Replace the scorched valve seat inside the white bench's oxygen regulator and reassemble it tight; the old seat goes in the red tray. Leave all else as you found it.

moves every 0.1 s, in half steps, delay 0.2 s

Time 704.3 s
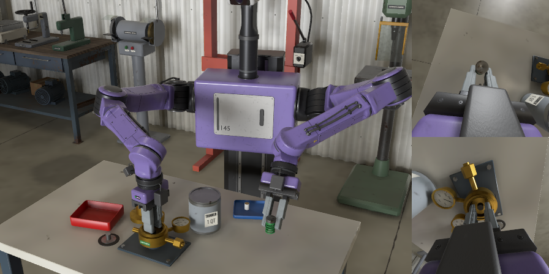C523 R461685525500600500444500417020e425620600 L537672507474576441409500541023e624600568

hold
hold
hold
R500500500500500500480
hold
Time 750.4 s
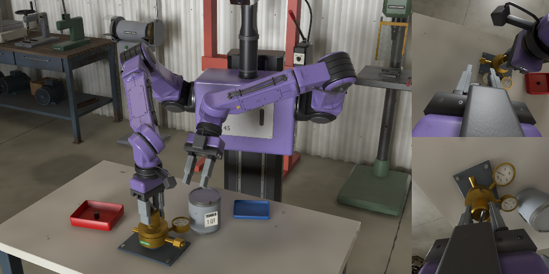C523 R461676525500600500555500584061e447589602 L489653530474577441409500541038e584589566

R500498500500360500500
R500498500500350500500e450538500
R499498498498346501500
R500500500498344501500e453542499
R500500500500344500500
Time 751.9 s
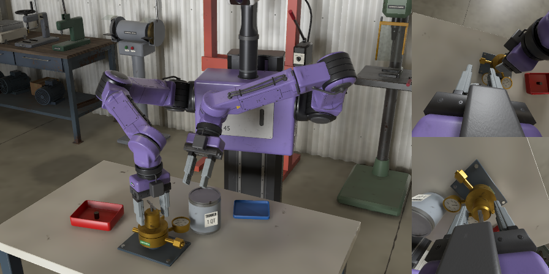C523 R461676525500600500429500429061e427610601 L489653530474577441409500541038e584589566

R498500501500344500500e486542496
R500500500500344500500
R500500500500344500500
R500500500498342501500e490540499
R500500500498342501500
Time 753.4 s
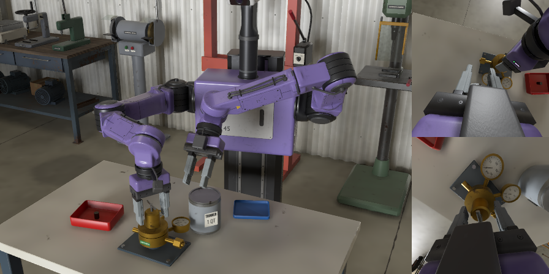C523 R461676525500600500574500567061e424632600 L489653530474577441409500541038e584589566

hold
R500500500500492500460
R500500500500498500460
R500500500500500500460
R501500502500500500490
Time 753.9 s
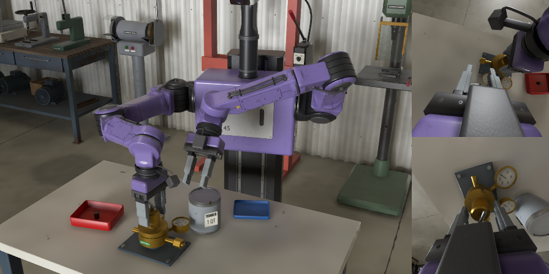C523 R461676525500600500552500586039e424635599 L489653530474577441409500541038e584589566

R501500502500508500490
R501500502500544500490
R501500502500588500500e496480505
R501500502500624500500
R501500502500642500500
R501500502500650500500e497468504
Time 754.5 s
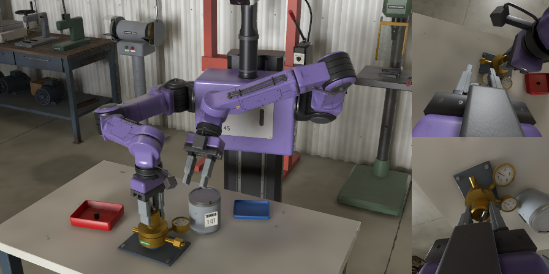C523 R461676525500600500571500571040e424632600 L489653530474577441409500541038e584589566

R501500502500652500500
R501500502500652500500
R501500502500652500500e500466504
R501500502500652500500
R501500502500652500500
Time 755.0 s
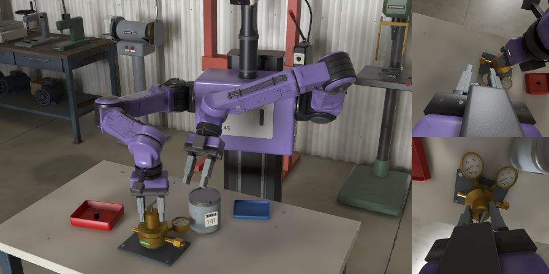C523 R461676525500600500598500481040e424625600 L489654530474577441409500541038e584589566

R501500502500652500500e505464504
R501500502500652500500
R501500502500652500500
R501500502500652500500e507464505
R501500502500652500500
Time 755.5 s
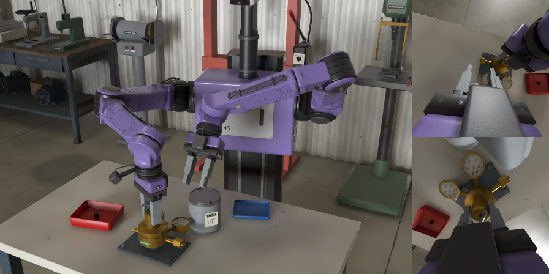C523 R461676525500600500537500407040e425618601 L489654530474577441409500541038e584589566

R501502502500652500500
R501502502500650500500e513464502
R501502502500650500500
R501502502500652500500e515466503
R501502502500652500500
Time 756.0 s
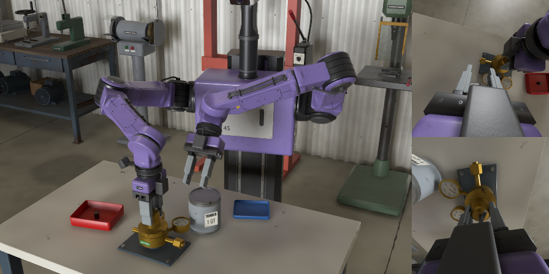C523 R461676525500600500442500419040e427611601 L489653530474577441409500541038e584589566

R501502502500652500500
R501502502500652500500e524460502
R501502502500652500500
R501502502500652500500e526464502
R501502502500652500500
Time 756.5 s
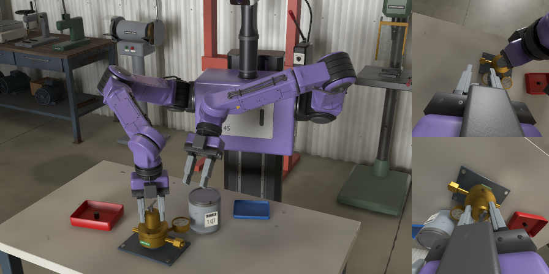C523 R461676525500600500400500505040e431603602 L489653530474577441409500541038e584589566

R501502502500652500500
R501502502500652500500e535462501
R501502502500652500500
R501502502500650500500
R501502502500650500500e544466501
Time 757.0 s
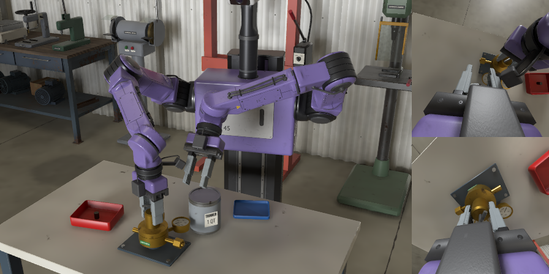C523 R461676525500600500451500587040e438596602 L489653530474577441409500541038e584589566

R501502502500650500500
R501502502500644500500
R501502502500608500500
R501502502500564500500
hold
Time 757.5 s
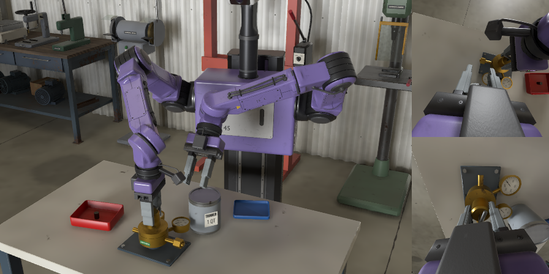C523 R461676525500600500545500589040e447590602 L489653530474577441409500541038e584589566

hold
hold
hold
R501502502500478500522
R501502502500452500500
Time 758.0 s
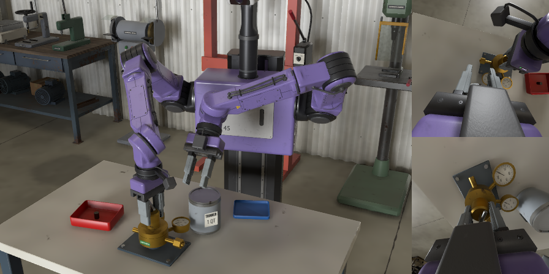C523 R461676525500600500561500579040e448589602 L489653530474577441409500541038e584589566

R500500500500412500500
R500498500500382500500
R500498500500360500500e453530501
R500500500500352500500
R500500500500348500500
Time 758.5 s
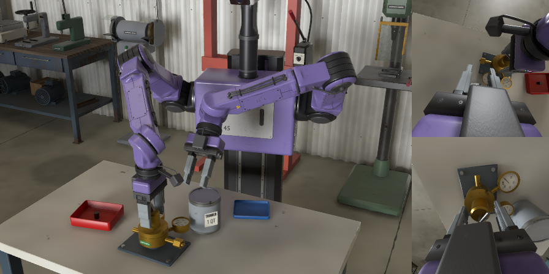C523 R461676525500600500521500598062e444591602 L489653530474577441409500541038e584589566

R499500498500348500500e454540500
R500498500500346500500
R500498500500346500500
R500498500500346500500e462542501
R500500500500348500500
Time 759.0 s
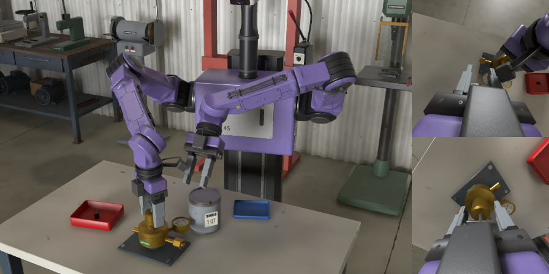C523 R461676525500600500429500570062e435598602 L489653530474577441409500541038e584589566

R500500500500348500500
R498500501500348500500e472542499
R500500500500346500500
R500500500500346500500
R500500500500346500500e478542498
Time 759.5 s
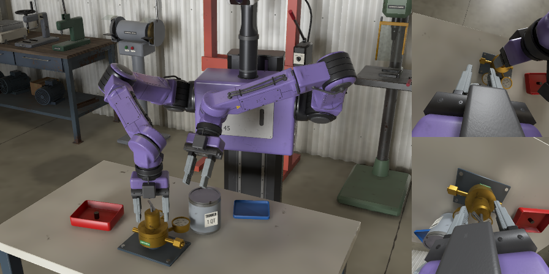C523 R461676525500600500403500477062e429606602 L489653530474577441409500541038e584589566

R500500500500346500500
R500500500500348500500e482544496
R500500500500348500500
R500500500500348500500
R500500500500346500500e489540497
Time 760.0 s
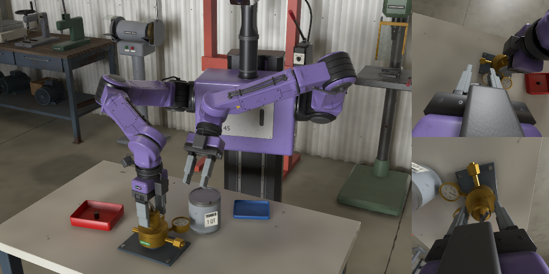C523 R461676525500600500468500405062e426614601 L489653530474577441409500541038e584589566

R500500500500346500500
R500500500500346500500
R498500501500346500500e492540498
R500500500500346500500
R500500500500346500500e495546496
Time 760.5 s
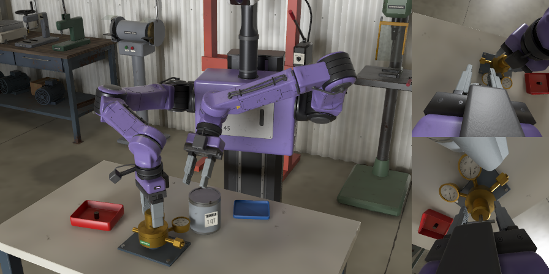C523 R461676525500600500563500423062e424621600 L489653530474577441409500541038e584589566

R500500500500346500500
R500502500500348500500
R500502500500348500500e499536498
R500500500500348500500
R500500500500354500500e501538497
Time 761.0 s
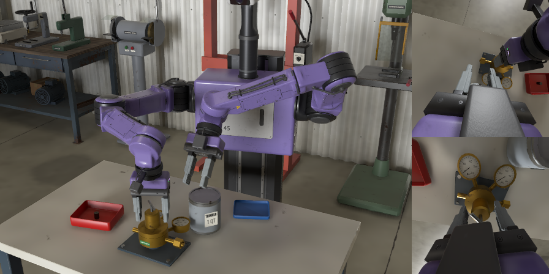C523 R461676525500600500597500523062e424628600 L489653530474577441409500541038e584589566

R500500500500390500500
hold
hold
R501500502500492500460
R500498500500498500460
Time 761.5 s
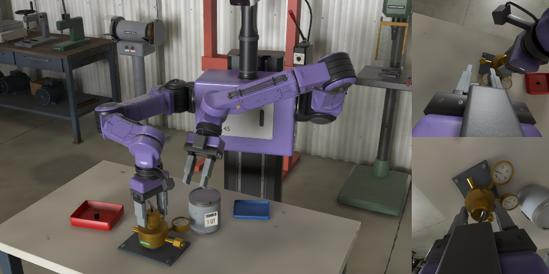C523 R461676525500600500562500579062e424633600 L489653530474577441409500541038e584589566

R500498500500500500460
R501498502500500500490
R501498502500506500490
R503498501500544500490
R503498501499586498500e498480501
R503498501499622498500
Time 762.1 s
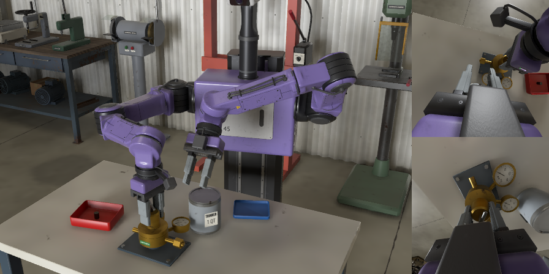C523 R461676525500600500562500578040e424633600 L489654530474577441409500541038e584589566

R501500502499640498500
R501500502499646498500e497468504
R501500502499648498500
R501500502499648498500
R501500502499648498500e503468501
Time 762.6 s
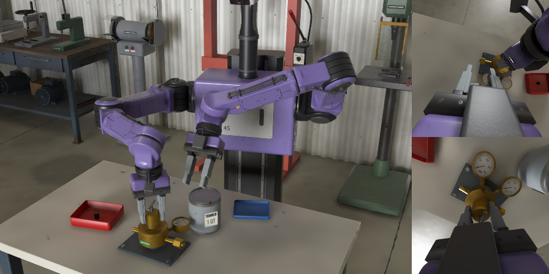C523 R461676525500600500599500510040e423627600 L489653530474577441409500541038e584589566

R501500502499650498500
R501500502499650498500e502472503
R500500500498650501500
R500500500498648501500
R500500500498648501500e507464505
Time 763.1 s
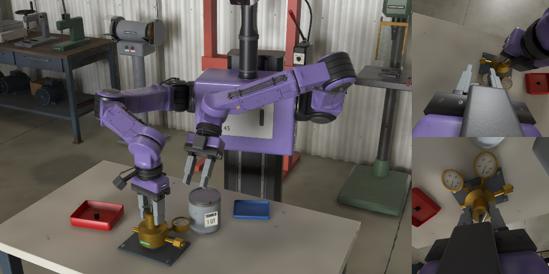C523 R461676525500600501564500423040e424620601 L489654530474577441409500541038e584589566

R501500502498648501500
R501500502498648501500
R501500502498648501500e511464503
R501500502498650501500
R501500502498650501500
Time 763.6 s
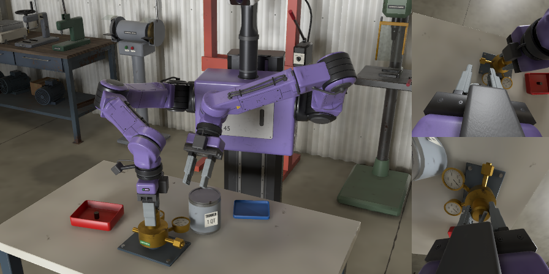C523 R461677525500600500473501404040e426613601 L489654530474577441409500541038e584589566

R499500503500644500500e515464503
R499500503500636500500
R499500503500630500500
R501500502500622500500e519470501
R502500499500624500500
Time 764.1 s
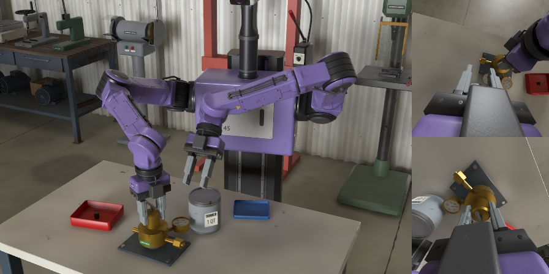C523 R461677525500600500407500462039e429606601 L489653530474577441409500541038e584589566

R502500499500618500500
R500498500500588500500
R500498500498556501500
hold
hold
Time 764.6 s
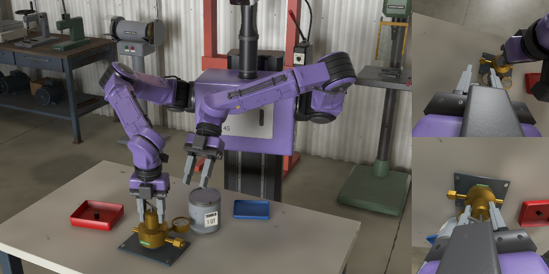C523 R461677525501600501401501516040e432602602 L489654529474577441409500541038e584589566

hold
hold
R502498499500522500500e502498499
R502498499500504500522
R502498499500502500500
hold
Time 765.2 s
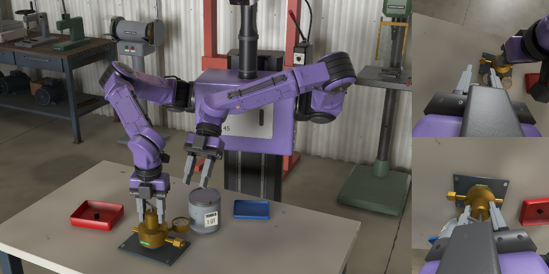C523 R461677525500600500402500518043e431603602 L489653530474577441409500541038e584589566

R500500500498504501500
R500498500
R502490499
R502474499
R502448499
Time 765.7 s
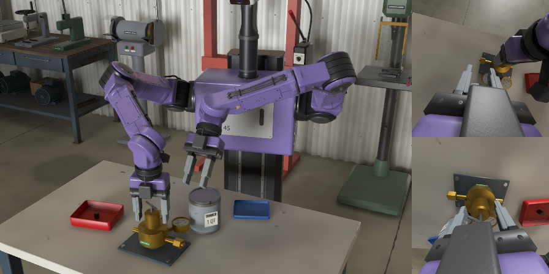C523 R461676525500600500402500518063e431602602 L489653530474577441409500541038e584589566

R497420504e505474513
R484400513e497466527
R468394529e482462542
R443414550e460468559
R425444567e442478573
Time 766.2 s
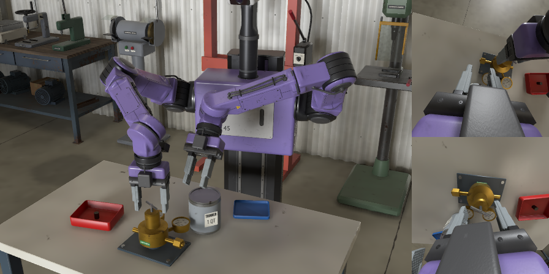C523 R459662526500600499402500518063e431597606 L489654530474577441409500541038e584589566

R420470570e438490574
R428486563e445498565
R448492547
R468496529
R484498516503500501500
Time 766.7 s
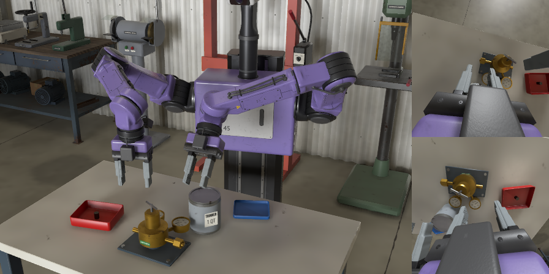C523 R446655538500600499402500518063e421595619 L489653530474577441409500541038e584589566

hold
hold
hold
hold
hold
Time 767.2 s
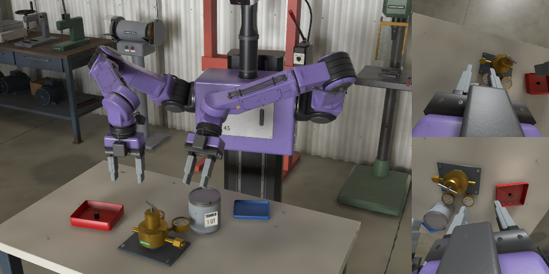C523 R444654540500600500402500518063e420595620 L489653530474577441409500541038e584589566

hold
hold
R499502498
hold
hold
R502500499
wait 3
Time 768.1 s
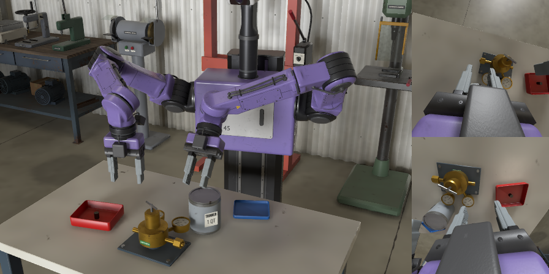C523 R444655540500600500402500518063e420595620 L489653530474577441409500541038e584589566

hold
hold
hold
hold
hold
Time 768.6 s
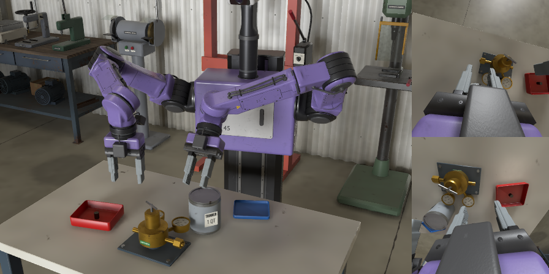C523 R444655540500600500402500518063e420595620 L489653530474577441409500541038e584589566

done
